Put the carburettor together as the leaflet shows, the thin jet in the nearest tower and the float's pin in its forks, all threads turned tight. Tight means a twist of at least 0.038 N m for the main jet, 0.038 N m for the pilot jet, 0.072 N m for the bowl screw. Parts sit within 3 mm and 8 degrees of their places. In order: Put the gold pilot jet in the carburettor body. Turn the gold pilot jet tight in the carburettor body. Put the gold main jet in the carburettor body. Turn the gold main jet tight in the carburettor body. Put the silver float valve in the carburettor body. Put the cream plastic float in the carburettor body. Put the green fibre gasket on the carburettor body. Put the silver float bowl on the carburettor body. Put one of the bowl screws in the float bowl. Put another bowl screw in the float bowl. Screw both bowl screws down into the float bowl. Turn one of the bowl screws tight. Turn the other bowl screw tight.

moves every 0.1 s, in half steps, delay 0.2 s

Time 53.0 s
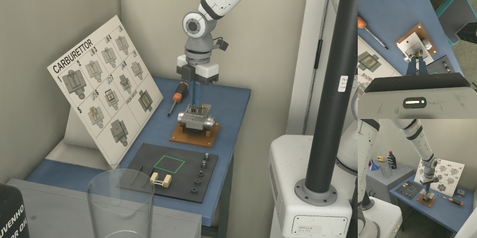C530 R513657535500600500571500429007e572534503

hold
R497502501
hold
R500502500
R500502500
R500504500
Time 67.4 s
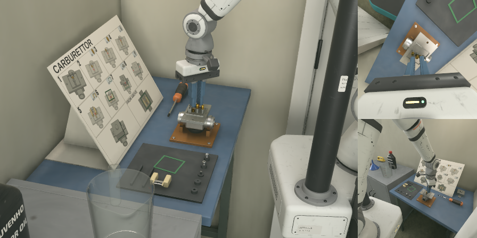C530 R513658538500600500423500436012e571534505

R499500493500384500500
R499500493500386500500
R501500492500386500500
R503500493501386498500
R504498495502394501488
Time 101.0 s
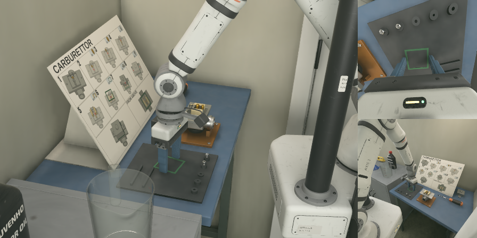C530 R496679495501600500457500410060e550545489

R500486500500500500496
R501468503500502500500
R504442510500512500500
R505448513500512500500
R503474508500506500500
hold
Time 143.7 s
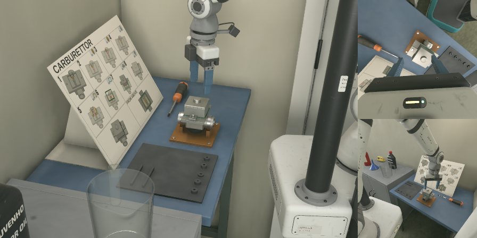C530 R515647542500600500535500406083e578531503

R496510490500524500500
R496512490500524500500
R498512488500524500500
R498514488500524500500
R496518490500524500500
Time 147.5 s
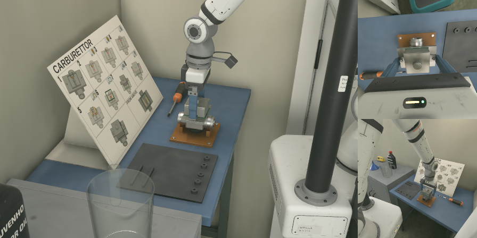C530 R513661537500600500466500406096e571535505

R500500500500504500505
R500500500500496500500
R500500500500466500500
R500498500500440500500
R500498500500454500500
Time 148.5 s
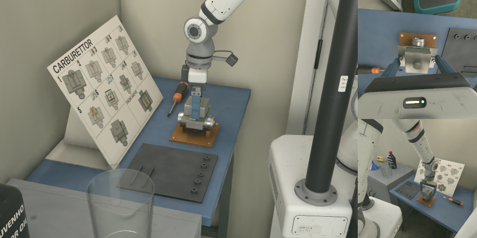C530 R513661536500600500490500400095e571535505

R500500500500544500500
R500500500500544500500
R500500500500530500500
R500500500500512500510
R500500500500502500505
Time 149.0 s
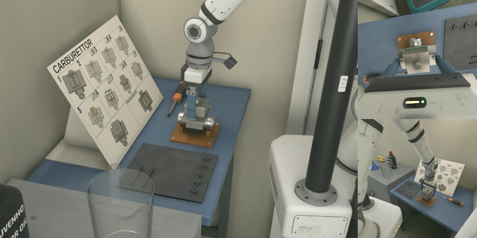C530 R513661537500600500463500407095e571535505

R502500501500494500500
R502500501500466500500
R500498500500442500500
R500498500500454500500
R500500500502480501486
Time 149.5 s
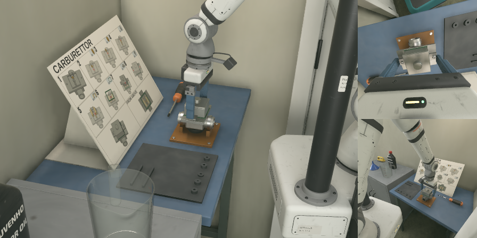C530 R514661537500600500476500403100e571535505

hold
R500500500500502500500
R500500500500518500500
R500500500500534500500
R500500500500544500500
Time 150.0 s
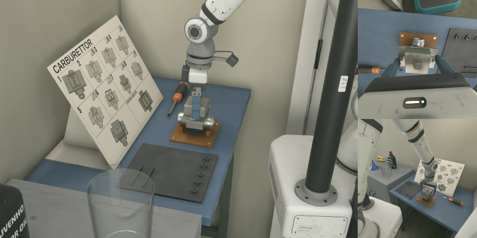C530 R514661536500600500490500401095e571535505

R500500500500544500500
R500500500500530500500
R500500500500512500510
R500498500500504500505
R500498500500496500500
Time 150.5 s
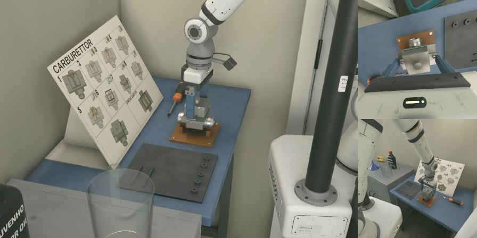C530 R514661536500600501461500408095e571535505

R500500500500466500500
R500500500500440500500
R500500500500454500500
R500500500500482500500
hold
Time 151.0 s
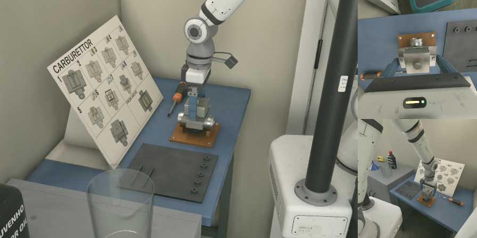C530 R513661536500600500487500401100e571535505

hold
R500500500500500500486
R500500500500502500500
R500500500500516500500
R500500500500534500500
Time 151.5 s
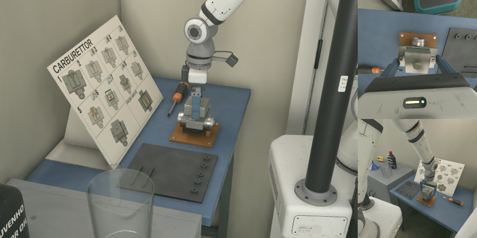C530 R513661536500600500490500401095e571535505

R500500500500544500500
R500498500500542500500
R500498500500528500500
R500498500500512500510
R500498500499504502505
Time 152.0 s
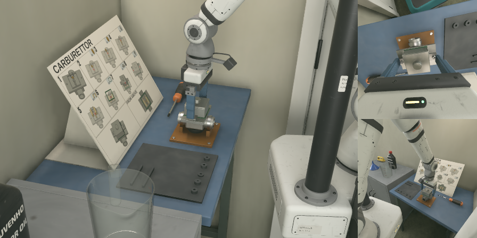C530 R513661536500600500462500408095e570535505

R500498500499496502500
R500498500500466500500
R500500500500440500500
R500500500500452500500
R502500501500482500486
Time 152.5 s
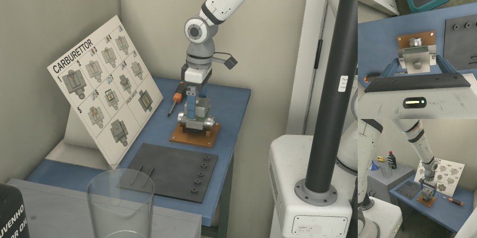C530 R513661537499600500482500402100e571535505

hold
hold
R500500500500516500500
R500500500500534500500
R500500500500544500500
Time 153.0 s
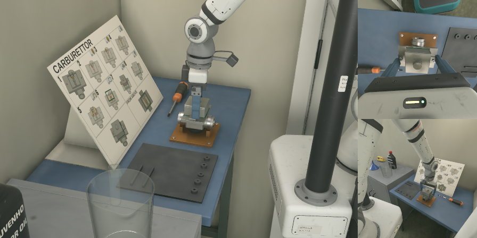C530 R514661537499600500487500401095e571535505

R500502500500544500500
R500500500500528500500
R502500501500514500510
R500500500500504500505
R500500500500496500500
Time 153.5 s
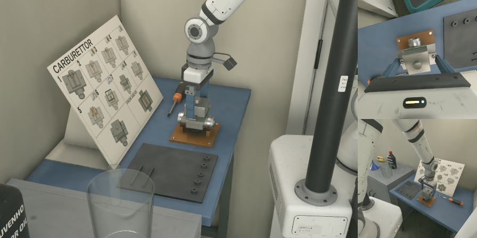C530 R514661536499600500461500408095e571535505

R500500500501466498500
R500500500501442498500
R500500500500454500500
R500500500500482500486
R500500500500496500500
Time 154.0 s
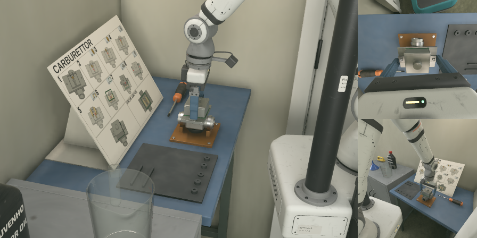C530 R513661537500600500489500401100e571535505

R500500500500502500500
R500500500500518500500
R500500500500534500500
R500500500500544500500
R500500500500544500500
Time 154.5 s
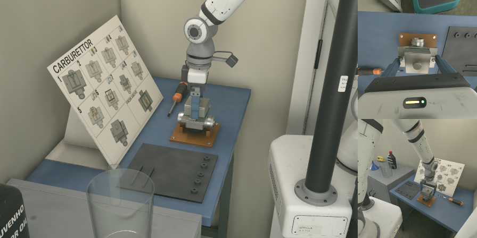C530 R514661537500600500481500402096e571535505

R500498500500530500500
R500498500500512500510
R500498500500504500505
R500498500499496502500
R500500500500466500500
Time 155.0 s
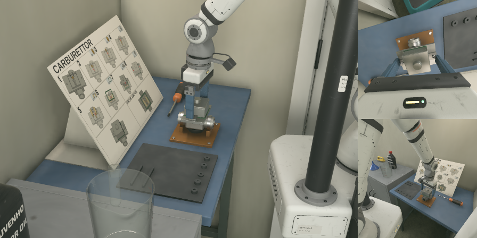C530 R514661536500600500460500408101e570535505

R500500500500440500500
R500500500500452500500
R500500500500482500486
R500500500500496500500
R500500500500502500500
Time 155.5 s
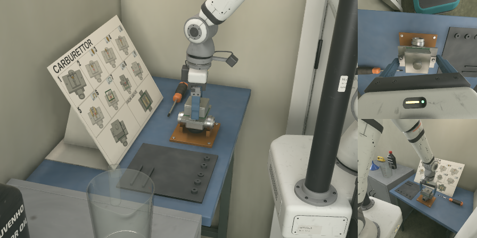C530 R513661537500600500490500400095e571535505

R500500500500518500500
R500500500500534500500
R500500500500544500500
R500500500500544500500
R500500500500528500500
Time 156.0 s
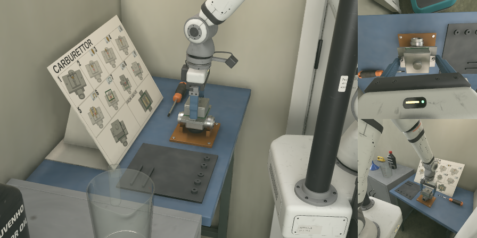C530 R513661537500600500469500405096e571535505

R502500501500512500510
R502500501500504500505
R502500501500498500500
R500500500500468500500
R498500499500440500500
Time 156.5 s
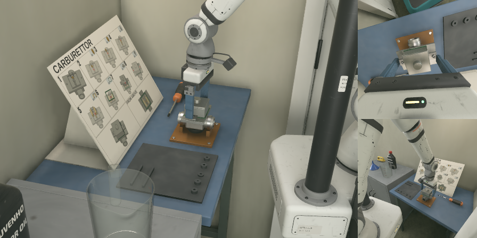C530 R514661537500600500461500408106e571535505

R500500500500452500500
hold
R500498500
hold
hold
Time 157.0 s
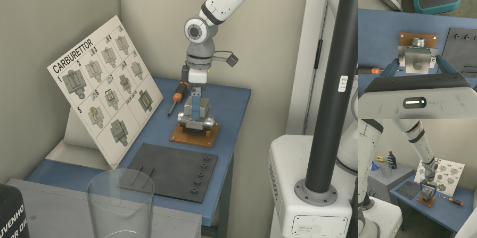C530 R513661537500600500490500401100e571535505

hold
R500500500500498500486
R500500500500502500500
R500500500500518500500
R500500500500534500500
R500500500500542500500
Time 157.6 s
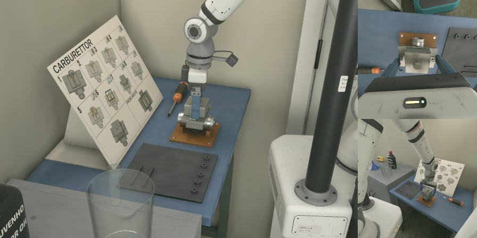C530 R513661536500600500486500401095e571535505

R500500500500542500500
R502500501500528500500
R502500501500512500510
R500500500500502500505
R500500500500496500500
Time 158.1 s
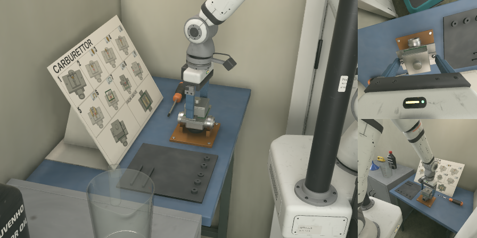C530 R513661536499600500461500408095e571535505

R500500500500468500500
R500500500500440500500
R500500500500452500500
R500500500500482500486
hold
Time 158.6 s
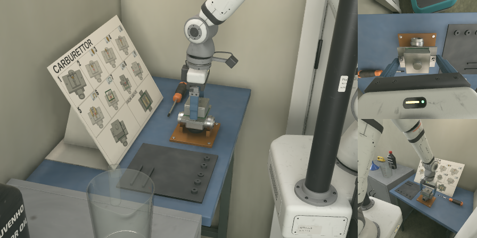C530 R513661537499600500489500401100e571535505

hold
R500498500500516500500
R502498501500534500500
R502500501500544500500
R500500500500544500500
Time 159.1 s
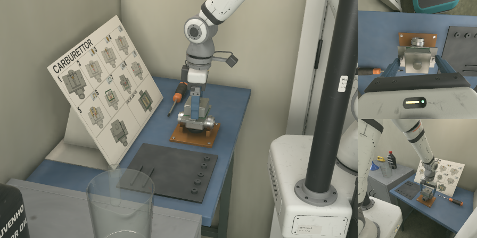C530 R513661536499600500481500402096e571535505

R500500500500528500500
R500500500500514500510
R500500500500504500505
R500500500500496500500
R500500500500466500500
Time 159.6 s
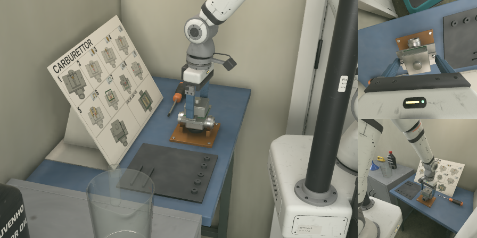C530 R514661536499600500460500408099e571535505

R500498500500440500500
R500498500500454500500
R500500500500482500486
R500500500500496500500
R500500500500502500500
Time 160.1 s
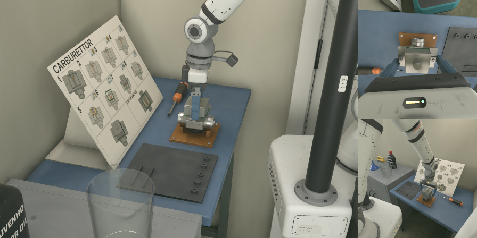C530 R513661536499600500490500401095e571535505

R500500500500518500500
R500500500500534500500
R500500500500544500500
R500500500500544500500
R500500500500530500500
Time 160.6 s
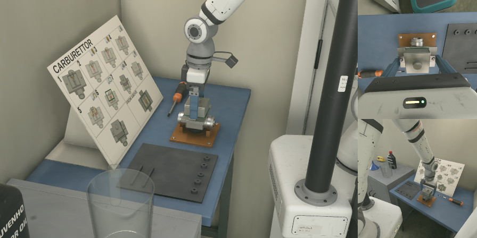C530 R514661536499600500473500404096e571535505

R500500500500512500510
R502500501500504500505
R500500500500496500500
R500500500500466500500
R500500500500440500500
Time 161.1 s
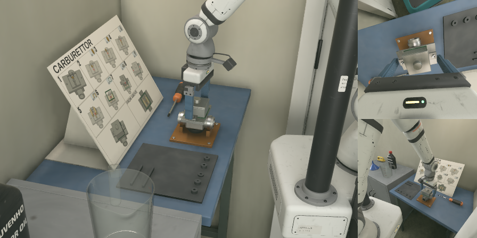C530 R514661537499600500461500408104e571535505

R500500500500454500500
R500498500500482500500
hold
hold
hold
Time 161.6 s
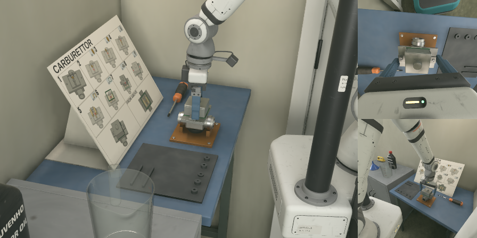C530 R513661537499600500490500401100e571535505

R500500500500500500486
R500500500500502500500
R500500500500516500500
R500500500500532500500
R500500500500542500500
R500500500500542500500
R502500501500528500500
